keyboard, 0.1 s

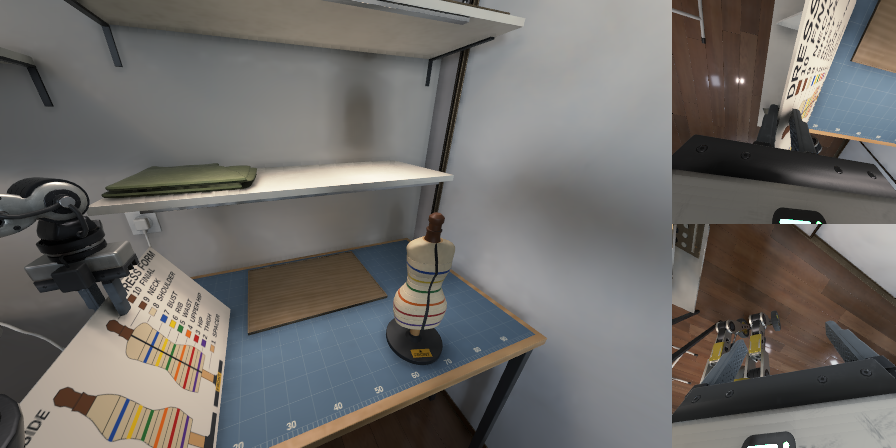R 414 245 -32, 0 100 0, 88 0 -47, 110. L -405 307 310, 3 100 1, 94 -3 33, 18. Base. Head 28 24. Camera 1305, 0 41 91, 100 0 0

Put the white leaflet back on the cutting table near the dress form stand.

L> x17
